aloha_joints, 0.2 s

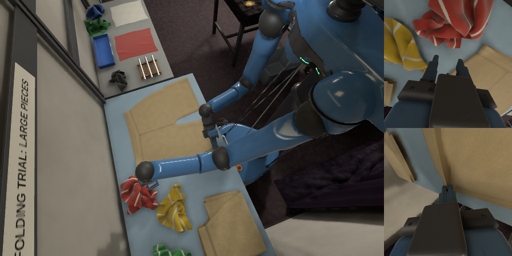R joints -33 -2 106 39 -88 23, 330 111 838, -16 64 -75, 17 -73 -66, 3. L joints 5 39 69 0 -99 21, 678 274 909, 14 2 -99, 44 -90 5, 46. Torso joints 667. Base. Camera 457 422 1826, -1 -41 -91, -99 11 -4
[0.095, 0.678, 1.196, -0.003, -1.736, 0.365, 0.49, -0.567, -0.041, 1.849, 0.684, -1.543, 0.406, 0.03, 0.667, 0.000, 0.000, 0.000]

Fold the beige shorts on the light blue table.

[0.096, 0.678, 1.196, -0.002, -1.736, 0.365, 0.49, -0.621, -0.013, 1.816, 0.683, -1.528, 0.412, 0.00, 0.667, 0.002, -0.006, -0.035]
